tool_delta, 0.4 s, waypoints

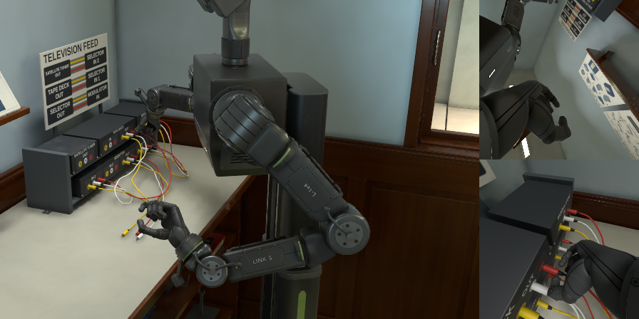R -346 751 2186, -62 77 -14, 29 39 88, 11, tips 14 23 91, 15 56 92, 5 36 62, -8 34 55, -18 33 50. L -200 601 1226, -89 -41 -22, 2 43 -90, 11, tips 14 -23 91, 14 -56 92, 6 -37 63, -8 -34 56, -18 -33 50. Base. Camera 892, 1 36 93, 100 -3 0

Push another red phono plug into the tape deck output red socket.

R494499498500500500501t500500500i500500500m500500500r500500500l500500500 L500500500500500500500t500501500i500500500m500500500r500500499l501500499 B501500500
